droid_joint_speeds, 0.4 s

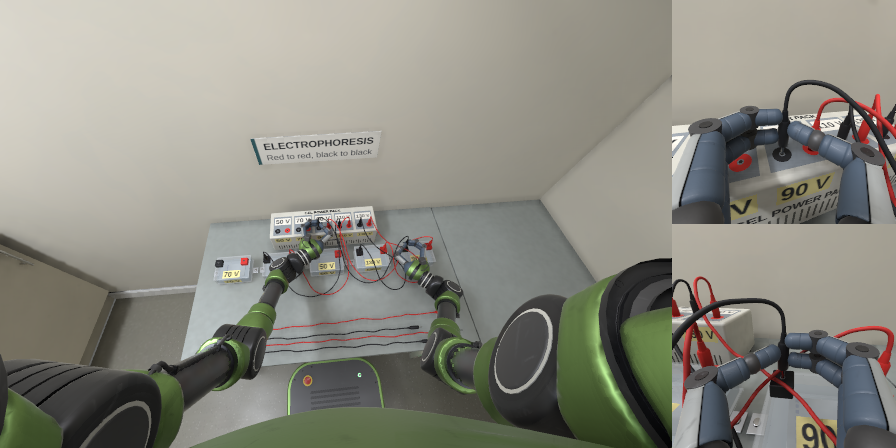R joints 37 4 50 93 -82 -42, 553 -325 923, 100 9 3, 8 -99 11, 5, tips 0 -12 129, 12 10 131, -12 10 131. L joints -11 12 47 117 -54 -42, 651 8 962, 95 -31 3, -31 -95 -3, 6, tips 0 12 128, 12 -10 131, -12 -12 131. Torso joints 783. Base. Camera 103 -8 1776, 55 -5 -84, -9 -100 0

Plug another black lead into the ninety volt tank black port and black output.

[0.00, 0.01, -0.02, -0.01, 0.01, -0.02, 1.00, 0.000, 0.003, -0.003, 0.000, 0.000, 0.000, 0.000, 0.000, 0.000, 0.00, 0.02, -0.06, 0.02, -0.01, -0.03, 1.00, 0.000, 0.000, 0.000, 0.000, 0.000, 0.000, 0.000, 0.000, 0.000, 0.000, 0.000, 0.000, 0.000]
